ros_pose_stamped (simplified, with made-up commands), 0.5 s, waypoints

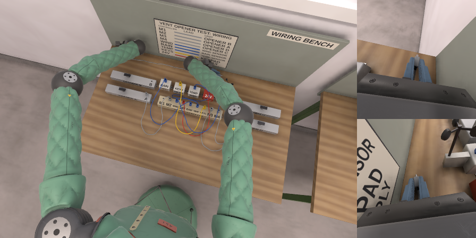R 985 -120 23, 17 -80 -57, -98 -21 0, 13. L 965 530 44, 1 82 -58, 100 -1 0, 13. Base. Camera 304 -46 1265, 27 7 -96, 24 -97 0
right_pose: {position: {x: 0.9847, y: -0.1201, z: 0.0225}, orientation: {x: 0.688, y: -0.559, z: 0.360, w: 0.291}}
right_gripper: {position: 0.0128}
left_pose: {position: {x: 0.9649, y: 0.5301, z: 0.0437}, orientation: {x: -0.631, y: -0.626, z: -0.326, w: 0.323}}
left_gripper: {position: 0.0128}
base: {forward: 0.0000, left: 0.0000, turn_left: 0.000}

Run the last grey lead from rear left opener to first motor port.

right_pose: {position: {x: 0.9584, y: -0.0541, z: 0.1368}, orientation: {x: 0.726, y: -0.633, z: 0.214, w: 0.162}}
right_gripper: {position: 0.0000}
left_pose: {position: {x: 0.9530, y: 0.4736, z: 0.1338}, orientation: {x: -0.684, y: -0.679, z: -0.188, w: 0.190}}
left_gripper: {position: 0.0002}
